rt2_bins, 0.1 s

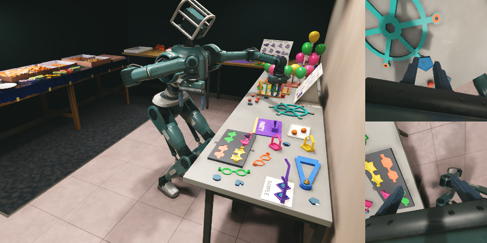R 356 -386 920, 0 0 -100, -97 -24 0, 100. L 492 343 824, 0 0 -100, -64 -77 0, 31. Base. Camera 1028 -1262 1349, -58 70 -42, 77 64 1

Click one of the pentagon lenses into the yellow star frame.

0 128 128 128 128 128 128 24 128 128 128 128 128 128 255 130 119 128
